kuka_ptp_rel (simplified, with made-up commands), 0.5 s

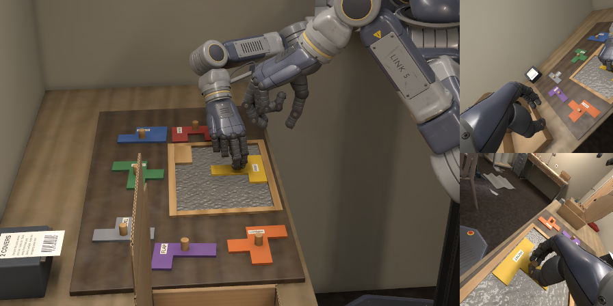R joints 2 58 -61 60 86 -82 -65, 444 99 870, -9 2 -100, -39 92 6, 8, tips 16 35 124, 24 58 125, 6 57 125, -10 41 59, -22 42 51. L joints 96 77 -40 110 88 -105 7, 337 430 1139, 0 0 -100, -100 0 0, 28, tips 15 -26 124, 23 -69 125, 6 -68 125, -10 -40 66, -21 -39 59. Torso joints 576. Base. Camera 270 1472 1650, 12 -87 -48, -99 -13 0

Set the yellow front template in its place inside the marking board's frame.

R: PTP_REL {A1 -0.08, A2 -1.22, A3 -0.32, A4 -0.57, A5 -0.70, A6 0.82, A7 -1.17}
R: GRIP(0.0)
